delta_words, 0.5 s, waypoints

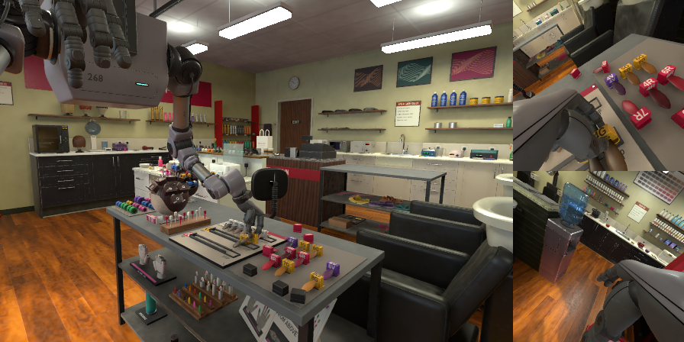R -184 -73 316, 13 99 4, 74 -7 -67, 96, tips 15 -12 123, 26 105 124, 5 106 125, -16 106 122, -40 102 103. L -7 369 1008, -5 97 -23, -72 -19 -66, 11, tips 15 -33 124, 21 -59 125, 5 -59 125, -12 -43 56, -28 -41 51. Base. Camera 431, 0 13 99, 100 -1 0

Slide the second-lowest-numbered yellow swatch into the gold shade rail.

R right 0 L down 10 ccw 1 tipleft 1 close 11t503481493i499511496m500508496r500500500l500501500
